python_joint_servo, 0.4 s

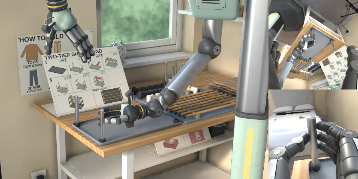R joints -1 4 -50 60 4 34 94, 427 142 102, 68 74 -1, 74 -68 0, 11, tips 0 -15 144, 23 13 147, 0 13 147, -23 13 147. L joints 126 68 -132 108 -71 23 -60, 460 363 404, -4 -26 -96, 99 -14 0, 126, tips 0 76 145, 23 -74 147, 0 -74 147, -23 -74 147. Torso joints 926. Base. Camera -114 1518 666, 28 -92 -29, -96 -29 1
right.servo_j([-0.023, 0.076, -0.878, 1.043, 0.062, 0.591, 1.640])
right.gripper.move(0.011)
right.move_thumb(0.000, -0.015, 0.144)
right.move_index(0.023, 0.013, 0.147)
right.move_middle(0.000, 0.013, 0.147)
right.move_ring(-0.023, 0.013, 0.147)
left.servo_j([2.207, 1.179, -2.308, 1.886, -1.235, 0.407, -1.039])
left.gripper.move(0.126)
left.move_thumb(0.000, 0.076, 0.145)
left.move_index(0.023, -0.074, 0.147)
left.move_middle(0.000, -0.074, 0.147)
left.move_ring(-0.023, -0.074, 0.147)
torso.move(0.926)
base.move(0.000, 0.000, 0.000)

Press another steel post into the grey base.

right.servo_j([-0.032, 0.087, -0.877, 1.060, 0.062, 0.586, 1.638])
right.gripper.move(0.014)
right.move_thumb(0.000, -0.018, 0.143)
right.move_index(0.023, 0.015, 0.146)
right.move_middle(0.000, 0.015, 0.146)
right.move_ring(-0.023, 0.015, 0.146)
left.servo_j([2.210, 1.181, -2.307, 1.891, -1.237, 0.406, -1.036])
